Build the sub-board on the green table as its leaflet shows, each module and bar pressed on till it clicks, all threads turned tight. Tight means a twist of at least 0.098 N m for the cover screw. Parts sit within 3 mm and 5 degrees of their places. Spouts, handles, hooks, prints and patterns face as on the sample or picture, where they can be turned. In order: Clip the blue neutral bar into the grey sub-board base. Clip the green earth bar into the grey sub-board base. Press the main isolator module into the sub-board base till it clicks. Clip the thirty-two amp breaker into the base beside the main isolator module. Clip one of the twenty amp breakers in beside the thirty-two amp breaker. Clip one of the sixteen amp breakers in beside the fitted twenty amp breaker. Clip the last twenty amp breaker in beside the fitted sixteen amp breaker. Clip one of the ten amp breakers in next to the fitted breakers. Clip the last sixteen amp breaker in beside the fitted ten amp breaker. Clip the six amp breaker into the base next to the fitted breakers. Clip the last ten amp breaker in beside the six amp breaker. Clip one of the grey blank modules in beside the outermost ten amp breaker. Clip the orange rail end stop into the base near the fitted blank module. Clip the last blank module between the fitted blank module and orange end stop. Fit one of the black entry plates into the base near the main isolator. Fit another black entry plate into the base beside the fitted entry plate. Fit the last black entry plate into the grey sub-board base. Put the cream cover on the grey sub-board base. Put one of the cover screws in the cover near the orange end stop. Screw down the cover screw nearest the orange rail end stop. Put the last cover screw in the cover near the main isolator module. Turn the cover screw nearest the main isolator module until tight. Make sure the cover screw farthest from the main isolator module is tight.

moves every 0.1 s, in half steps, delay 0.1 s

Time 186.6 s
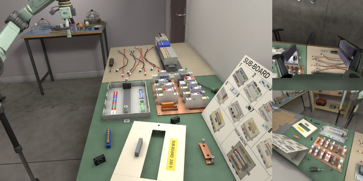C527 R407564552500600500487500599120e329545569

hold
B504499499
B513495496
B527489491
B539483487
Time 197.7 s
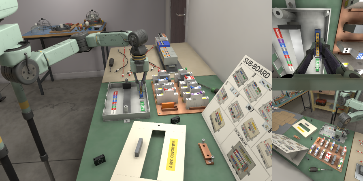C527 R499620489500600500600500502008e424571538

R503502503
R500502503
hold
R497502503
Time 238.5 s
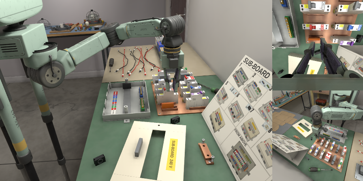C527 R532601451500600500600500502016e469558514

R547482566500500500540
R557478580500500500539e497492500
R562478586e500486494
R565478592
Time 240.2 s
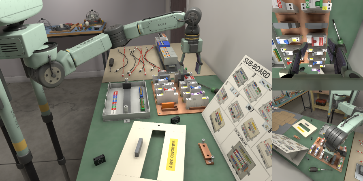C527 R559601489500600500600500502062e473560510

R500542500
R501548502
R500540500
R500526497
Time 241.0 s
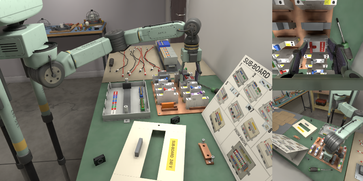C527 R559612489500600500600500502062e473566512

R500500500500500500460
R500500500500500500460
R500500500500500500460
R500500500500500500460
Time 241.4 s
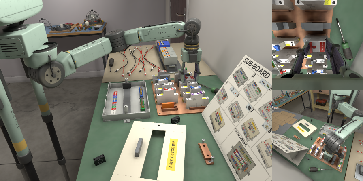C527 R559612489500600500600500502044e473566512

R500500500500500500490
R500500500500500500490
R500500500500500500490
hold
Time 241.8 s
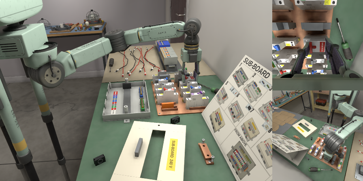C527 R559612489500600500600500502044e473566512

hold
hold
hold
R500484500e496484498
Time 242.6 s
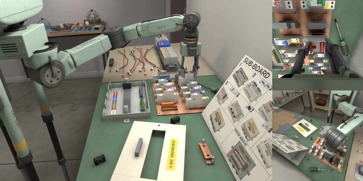C527 R556599489500600500600500502044e471560512

R416412507e437450544
R393436508e410444558
R380462509e399458561
R375486508e395482562
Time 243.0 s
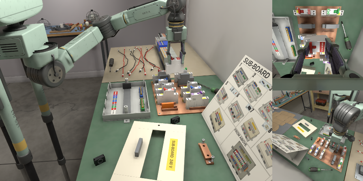C527 R535586491501600501600499502044e454549523

R372500511e395500559
R369510511e394510555
R368516509e393516548
R372522508e391516539
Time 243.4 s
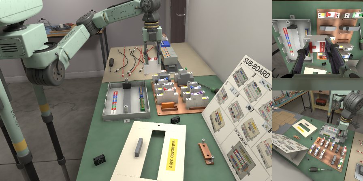C527 R509587493501600501600499502044e432550534

R376528510e379496526
R390534508e387494516
R410542507e410512512
R444550503e444526512
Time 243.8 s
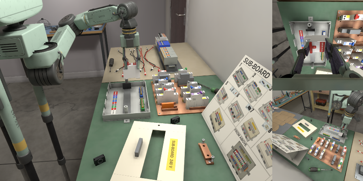C527 R486594495501600501600499502044e409551539

R477548501e475524508
R494532500
R500514500
R500502500
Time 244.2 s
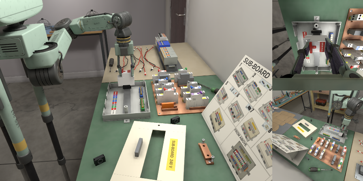C527 R483601495500600500600500502044e406555540

hold
R500500500
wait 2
R500506500
R498514501
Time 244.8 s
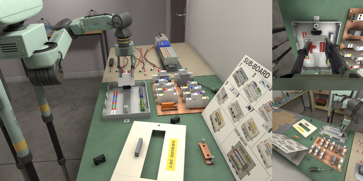C527 R483602495500600500600500501044e406555540

R498518501
R500520503
R500522503
R498522501
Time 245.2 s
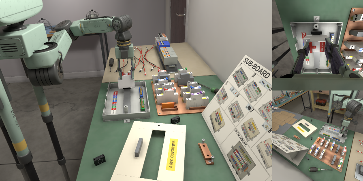C527 R483606495500600500600500502044e406558541

R498520501
R498518501e496504501
R500516500e496502501
R500516500
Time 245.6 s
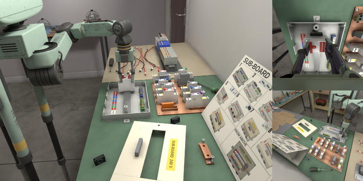C527 R483610495500600500600500501044e405560541

R500518500
R500522500
R500524500
R500530500
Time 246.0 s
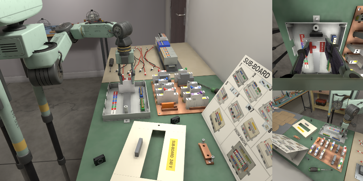C527 R483611495500600500600500502044e406560541

R500538500
R500542500
R500542500
hold
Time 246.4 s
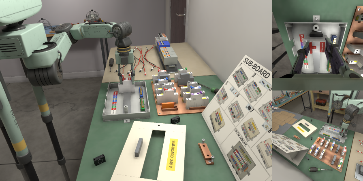C527 R483612495501600500600499502044e406561541

hold
R500524500
R500510500498500501507
R500502500e494494500
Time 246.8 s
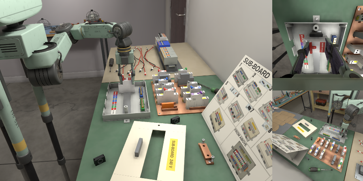C527 R483612495500600500600500502044e405561541

R500498500e497494500
R500496500
hold
hold
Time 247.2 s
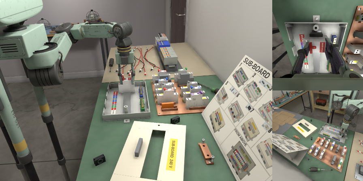C527 R483612495500600500600500502044e405560541

R500498500500500500512
hold
hold
hold
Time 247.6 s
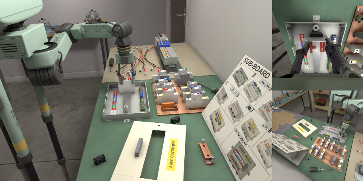C527 R483611495500600500600500502056e405560541

hold
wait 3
R500484500
R502466499500500500506
R516444491e522466492
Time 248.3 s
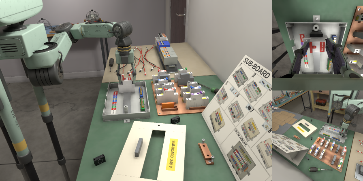C527 R483609495500600500600500502056e405559541

R537432478e546454486
R565436459e584452480
R589454444e610460473
R605470435e622464463
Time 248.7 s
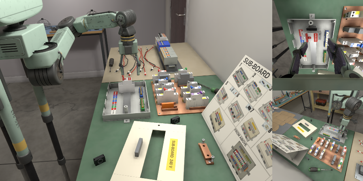C527 R493596489500600500600500502062e421550537

R608482432e621474456
R610488431e617480448
R609494434e612488442
R611498432e609496437
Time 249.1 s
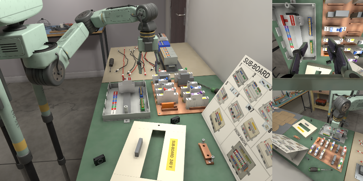C527 R515592475499600500600501502062e446545526

R609500434e602502432
R608504435e596504424
R611508432e594510416
R608514435e588516412
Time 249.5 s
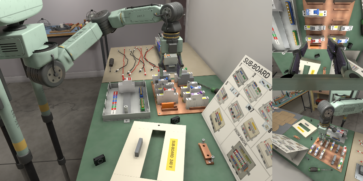C527 R538592462499600500600501502062e467546510

R599522440e577520415
R574534457
R547540472
R525534489
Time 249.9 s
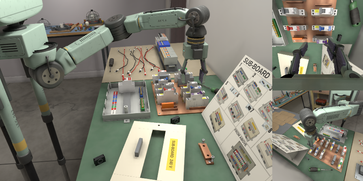C527 R556597450499600500600501502062e480550496

R509522498
R501512502
hold
hold
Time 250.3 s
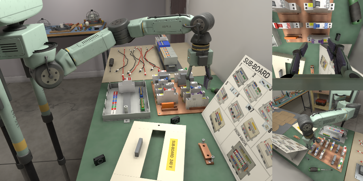C527 R558601449500600500600500502062e481552496

hold
R500512500
R500526500
R498542501
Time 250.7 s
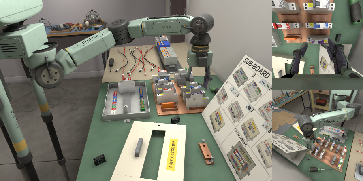C527 R558604449500600500600500502062e481553496

R498548501e499514508
R500540500e500512506
R500526500
R500512500
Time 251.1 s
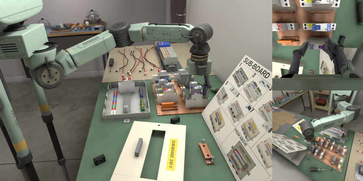C527 R557612449500600500600500502062e481557498

hold
hold
R500500500500500500460
R500500500500500500460
R500500500500500500460
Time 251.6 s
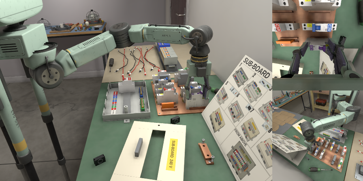C527 R557612450500600500600500502059e481557498

R500500500500500500460
R500500500500500500460
R500500500500500500490
R500500500500500500490
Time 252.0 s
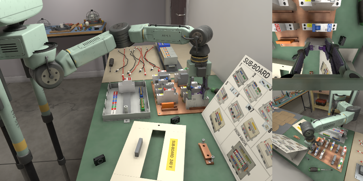C527 R557612450500600500600500502044e481557498

R500500500500500500490
hold
hold
hold
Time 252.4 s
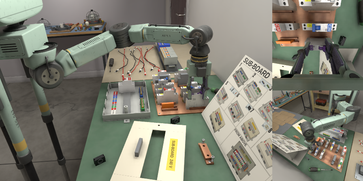C527 R557612450500600500600500502044e481557498

hold
R500484500
R500464500500498500500
R494430502500492500500
